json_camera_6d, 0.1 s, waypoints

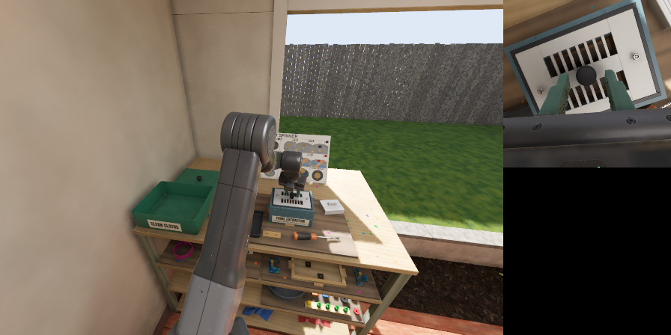R 191 120 911, 15 64 75, 91 21 -36, 43. Camera 1577, 0 -86 -52
{"arm": {"position": [0.191, 0.120, 0.911], "rotation": [0.391, -0.739, 0.549, 0.907, 0.209, -0.365], "gripper": 0.043}}

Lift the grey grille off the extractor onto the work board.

{"arm": {"position": [0.194, 0.131, 0.925], "rotation": [0.394, -0.739, 0.547, 0.906, 0.212, -0.366], "gripper": 0.043}}
